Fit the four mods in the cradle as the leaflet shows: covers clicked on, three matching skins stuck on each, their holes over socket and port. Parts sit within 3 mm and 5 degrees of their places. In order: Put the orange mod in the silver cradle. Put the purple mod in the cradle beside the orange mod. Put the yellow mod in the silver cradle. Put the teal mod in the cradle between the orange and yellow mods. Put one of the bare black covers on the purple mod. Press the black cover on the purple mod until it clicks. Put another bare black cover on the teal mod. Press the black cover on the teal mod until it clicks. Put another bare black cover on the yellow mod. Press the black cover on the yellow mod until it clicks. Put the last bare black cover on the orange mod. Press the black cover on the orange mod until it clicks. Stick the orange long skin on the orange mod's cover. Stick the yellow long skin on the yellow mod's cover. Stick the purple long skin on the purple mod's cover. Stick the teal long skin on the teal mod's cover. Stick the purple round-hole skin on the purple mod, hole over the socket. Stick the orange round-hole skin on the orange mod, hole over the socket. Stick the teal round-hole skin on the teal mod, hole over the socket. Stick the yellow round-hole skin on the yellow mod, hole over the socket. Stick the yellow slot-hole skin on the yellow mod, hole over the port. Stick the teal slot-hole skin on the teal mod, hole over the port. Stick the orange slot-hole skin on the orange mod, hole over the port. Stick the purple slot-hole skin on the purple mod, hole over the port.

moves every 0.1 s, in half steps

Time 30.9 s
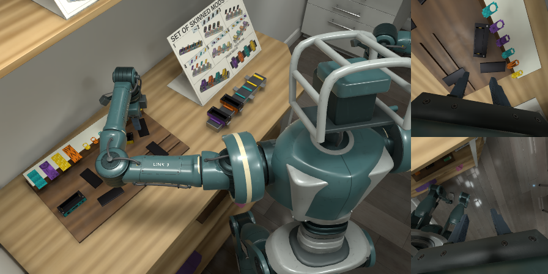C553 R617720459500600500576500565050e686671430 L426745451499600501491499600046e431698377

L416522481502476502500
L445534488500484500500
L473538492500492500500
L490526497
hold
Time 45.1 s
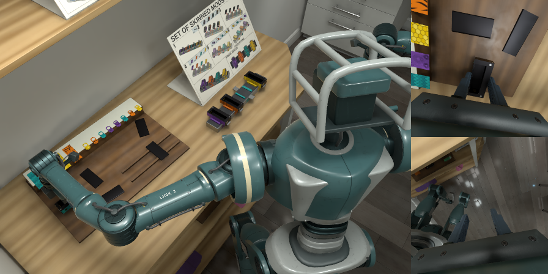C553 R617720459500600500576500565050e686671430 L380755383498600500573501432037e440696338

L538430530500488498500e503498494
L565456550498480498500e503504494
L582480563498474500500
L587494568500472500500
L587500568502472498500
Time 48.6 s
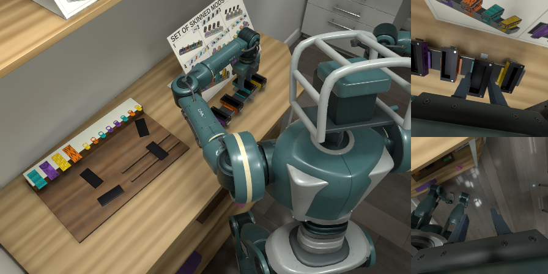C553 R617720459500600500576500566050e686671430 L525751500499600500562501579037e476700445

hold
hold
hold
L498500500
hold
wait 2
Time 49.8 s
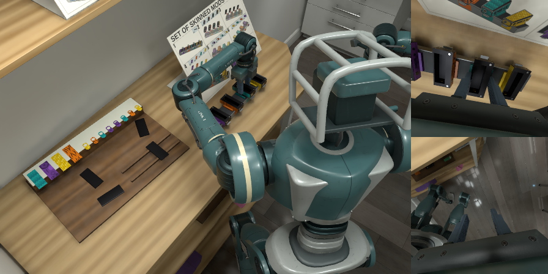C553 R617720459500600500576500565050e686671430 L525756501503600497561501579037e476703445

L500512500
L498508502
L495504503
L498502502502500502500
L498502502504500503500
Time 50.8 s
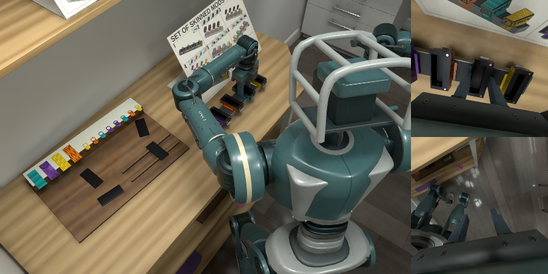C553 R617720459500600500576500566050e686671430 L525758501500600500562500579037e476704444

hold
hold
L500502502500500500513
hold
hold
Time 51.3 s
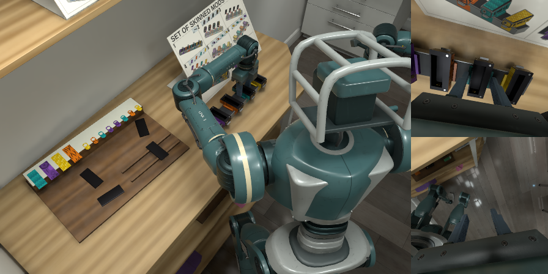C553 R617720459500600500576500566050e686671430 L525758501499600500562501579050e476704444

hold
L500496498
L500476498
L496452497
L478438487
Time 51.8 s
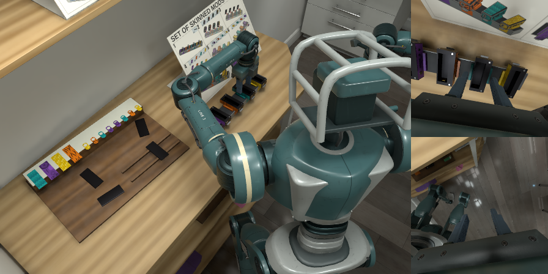C553 R617720459500600500576500565050e686671430 L524751500499600500562500579050e476701444

L456438471
L432460455
L418484443
L410498438
L408500438
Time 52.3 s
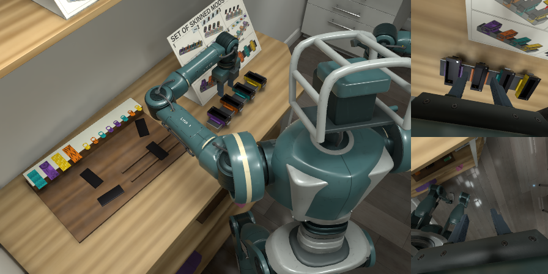C553 R617720459500600500576500566050e686671430 L504744487499600501561500579050e458698433

L410502438
L410502438
L408500438
L408500438500502500500
L410500438
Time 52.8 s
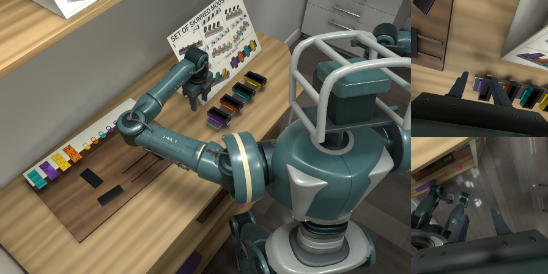C553 R617720459500600500576500565050e686671430 L480744470499600501562500578050e440699410

L410500440
L408500440
L408500440
L410500440
L410500438
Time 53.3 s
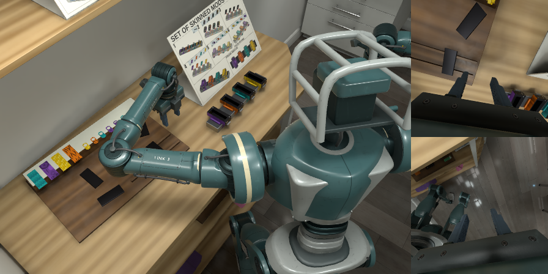C553 R617720459500600500576500565050e686671430 L455744453499600501562500578050e432699385

L410500438
L408500440500502502500
L410500442
L410500440
L408500440500500500500
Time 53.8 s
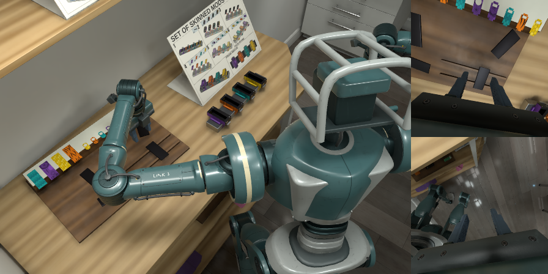C553 R617720459500600500576500565050e686671430 L431744437498600501563500578050e432697363

L408500440
L410500440
L410500440e510502459
L408500440e509504465
L408502440e506502473
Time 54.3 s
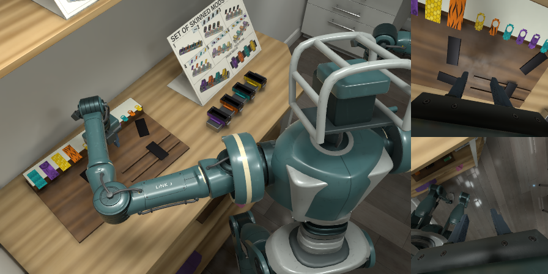C553 R617720459500600500576500566050e686671429 L406744420499600501563500577050e435697351

L410508440500502502500e507498481
L417522445e504500486
L438542458
L461556474
L482558487
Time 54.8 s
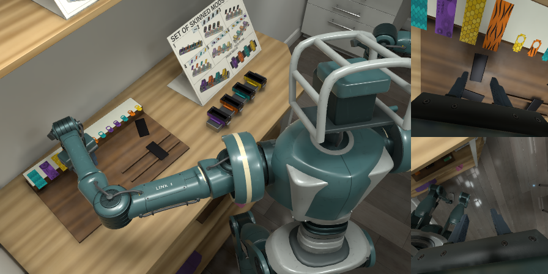C553 R617720459500600500576500566050e686671430 L390754408499600500564501577050e436696348

L492548497
L500528500
hold
L500500500
hold
hold
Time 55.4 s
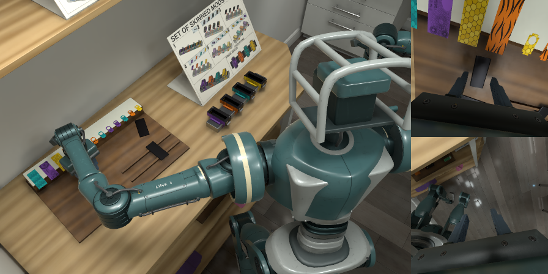C553 R617720459500600500576500565050e686671430 L390759408498600500564501577050e435696349

hold
L500518500500500498500
L500536502498500498500
L498536502
L500526500
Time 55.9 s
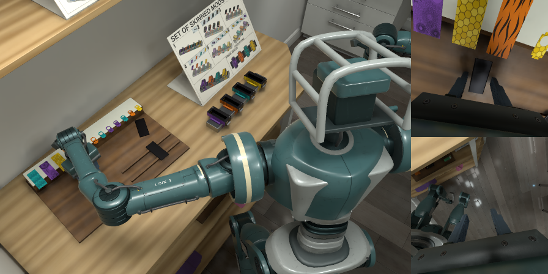C553 R617720459500600500576500566050e686671430 L389765408499600499564501577050e435696350

L500514500
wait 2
L500502500
L500502500500498500497
L500502500500498500497
L500502500500500500500
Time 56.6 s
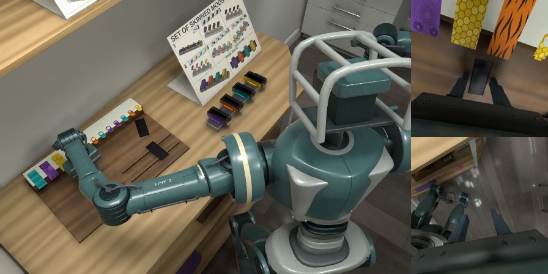C553 R617720459500600500576500566050e686671430 L389766408499600500563501577047e435696350

L500502500500500500497
hold
L500502500500500500497
hold
L500502500500500500497
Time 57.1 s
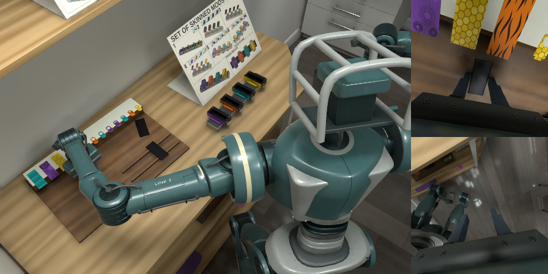C553 R617720459500600500576500565050e686671430 L389766409499600500564501577041e435696350

hold
L500502500500500500497
hold
L500502500500500500497
L500502500500500500497
L500502500500500500497
L500502500500500500497
L500502500500500500497
L500502500500500500497
L500498500500500500497
L500480498500500500497
L500458500500500500497
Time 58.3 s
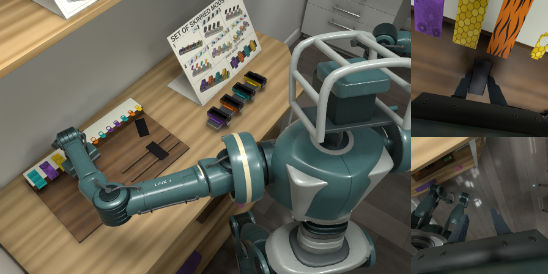C553 R617720459500600500576500565050e686671430 L389763408499600500564501577038e435696350

L502430500500500500497
L509414505500500500497
L534422519500500500497e499504496
L562442534498500500497e503506496
L582468545498500500497e500504502
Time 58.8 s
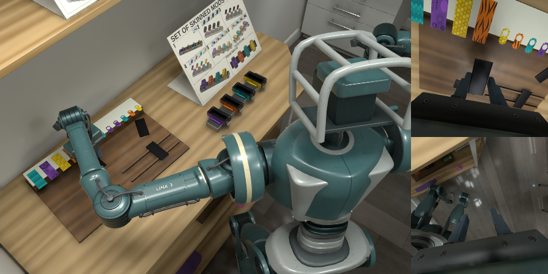C553 R617720459500600500576500566050e686670430 L399745414499600500563501577038e435696348

L592488548498500500497
L595498551500500498497
L597502551500500498497
L595502551500500498497
L595502551500500500497
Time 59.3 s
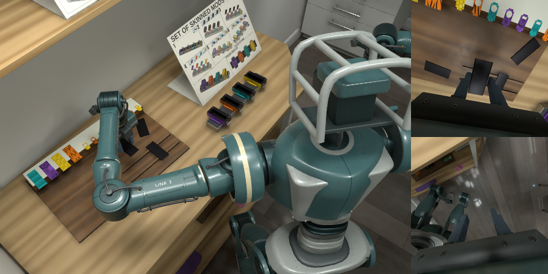C553 R617720459500600500576500565050e686671430 L424744427499600500563501577038e434696353

L596500549500498500497
L595500551500498498497
L594500551500500498497
L594502551498500498497
L594500551
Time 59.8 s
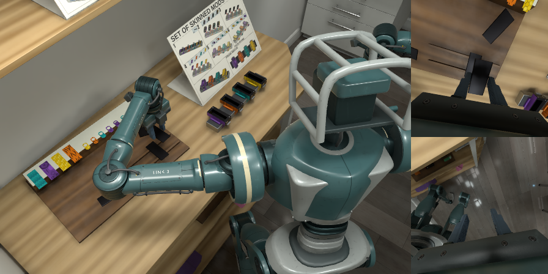C553 R617720459500600500576500566050e686671430 L449744441499600499563501578038e431698368

Re500498500 L595500551500500500497e498500581
L595500551500500500497e503498585
L594500551e509498590
L594502551
L594500551
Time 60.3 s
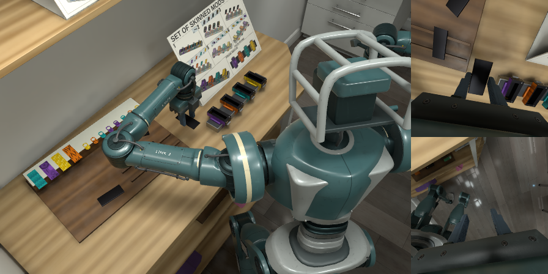C553 R617720459500600500576500566050e686670430 L475745455499600499562501578038e433698392

L594500551
L594502551
L590508548500498500500
L580516544
L556528531e533506551
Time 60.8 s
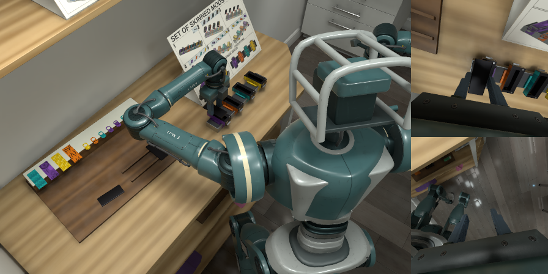C553 R617720459500600500576500565050e686670430 L498747468499600499562502579038e444700416

L530536515
L509524505
hold
L500500500
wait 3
L500508502502500500500
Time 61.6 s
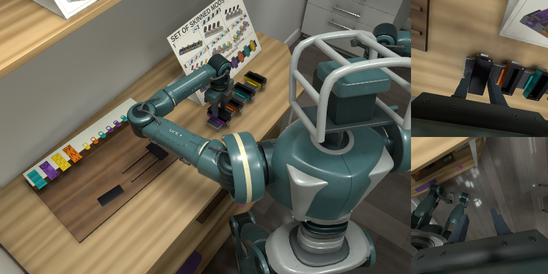C553 R617720459500600500576500566050e686670430 L500751469499600499562501579038e446701419

L499516504
L500518502
L500514502
L500508500
hold
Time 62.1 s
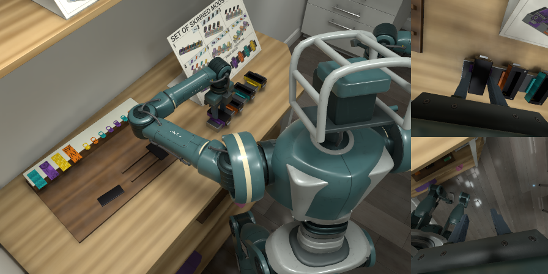C553 R617720459500600500576500565050e686670430 L500755470499600500562501579038e446703419

hold
hold
L500500500500500500510
L500500500500500500509
hold
hold
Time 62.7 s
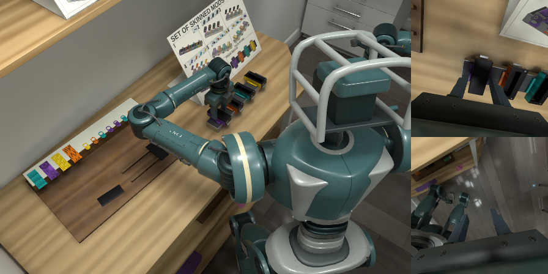C553 R617720459500600500576500565050e686670430 L500755470499600500562501579047e446703419

L500498500
L500490500
L500482498
hold
L500496500
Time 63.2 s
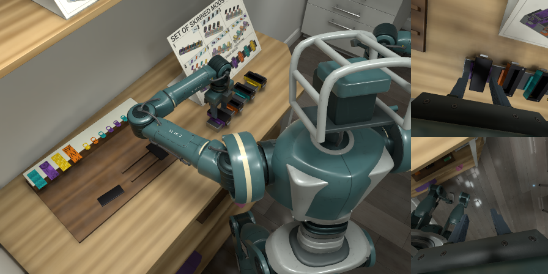C553 R617720459500600500576500565050e686670430 L500752470499600500562501579047e446702419

hold
L500500500500500500497
L500500500500500500497
hold
L500500500500500500497
hold
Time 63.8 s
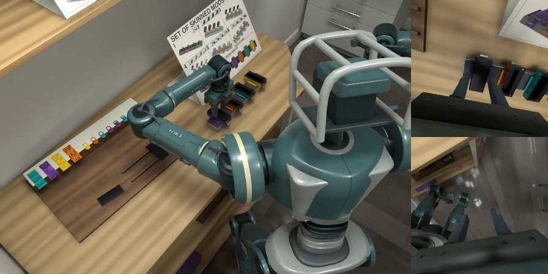C553 R617720459500600500576500565050e686670430 L500752470499600500562501579041e446702419

L500500500500500500497
hold
L500500500500500500497
hold
L500500500500500500497
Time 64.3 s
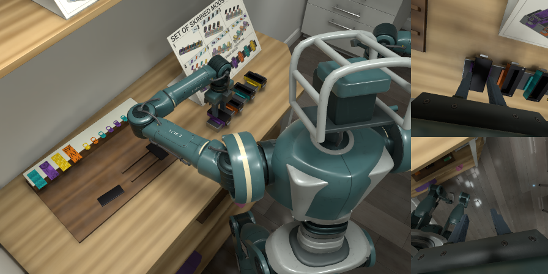C553 R617720459500600500576500566050e686670430 L500752470499600500562501579035e446702419

hold
L500500500500500500497
hold
L500500500500500500497
hold
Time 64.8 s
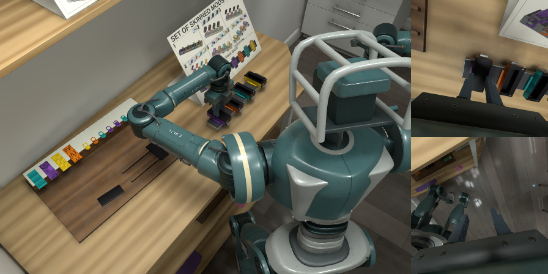C553 R617720459500600500576500566050e686670430 L500752470499600500562501579026e446702419

L500500500500500500497
hold
L500500500500500500497
hold
L500500500500500500497
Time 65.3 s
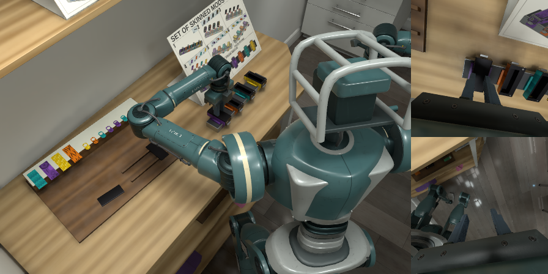C553 R617720459500600500576500565050e686670430 L500752470499600500562501579020e446702419

hold
L500500500500500500497
hold
hold
L500502500
L500508500
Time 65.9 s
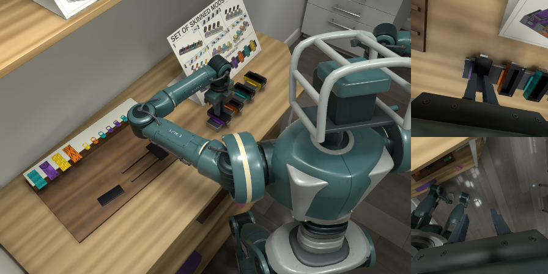C553 R617720459500600500576500565050e686670430 L500752470499600500562501579014e446702419

L500512500
L500512500
L500508500
hold
hold
L500512500
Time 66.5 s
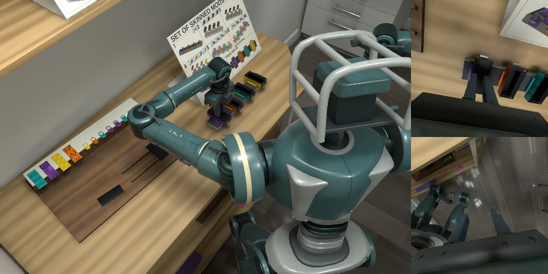C553 R617720459500600500576500566050e686670430 L500754470499600500562500579014e446703419

L500520500
L500526500
L500530500
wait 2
L500518500
L500508500
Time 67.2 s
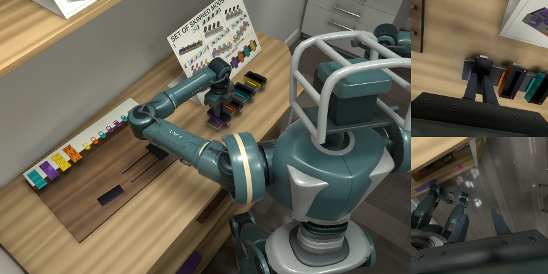C553 R617720459500600500576500566050e686670430 L500755470499600501562500579014e446703419

L500500500
L500488498
L493466495
L479448489502500500537
L449454474500502500500
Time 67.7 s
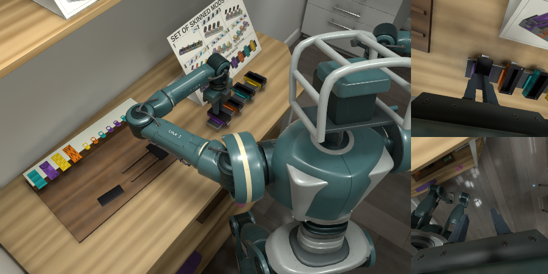C553 R617720459500600500576500565050e686670430 L498748468499600501562500579014e444700417

L421470460500504500500
L408486450500504498500
L405496447500504500500
L405500449500504500500
L405500449498504500500
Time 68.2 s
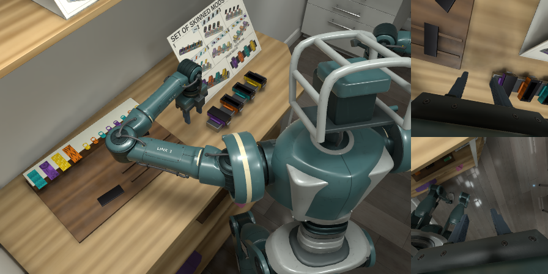C553 R617720459500600500576500565050e686670430 L475744456499600501564500576051e434699394

L405500447498504500500
L405500449500504502500
L405504449500504502500
L406510451500504500500
L421528460
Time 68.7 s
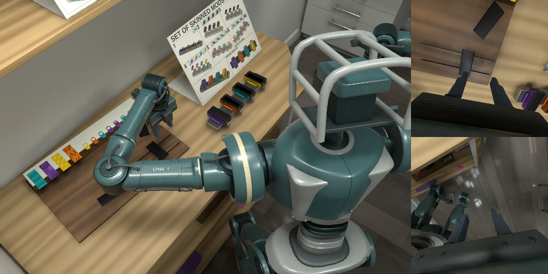C553 R617720459500600500576500565050e686670430 L449745442500600501567500574051e431698369

L444546469500502500500
L468552483
L487546494
L496530497
hold
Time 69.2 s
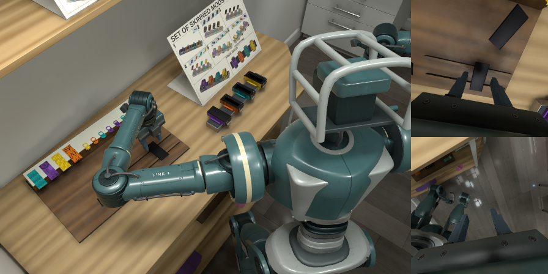C553 R617720459500600500576500565050e686670430 L441756437500600500568500573051e432698363

hold
hold
hold
L502520502
L504540503
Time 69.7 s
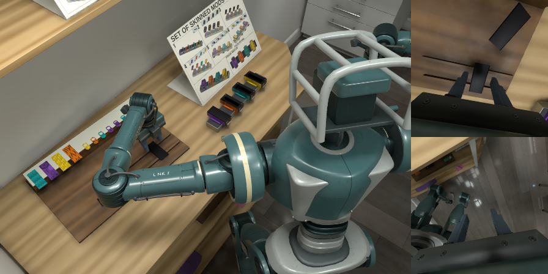C553 R617720459500600500576500566050e686670430 L441759437499600500568500573051e432698363

L504544503
L502530500500500502500
L500514500
L500508500
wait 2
L500504500
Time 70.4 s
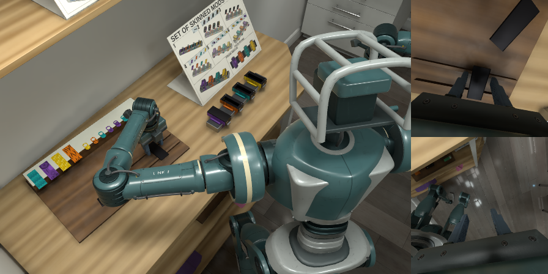C553 R617720459500600500576500566050e686670430 L441764438498600501568501573050e432698364

L500502500498500498497
hold
L502502500500500500497
L502502500500500500497
L502502500500500500497
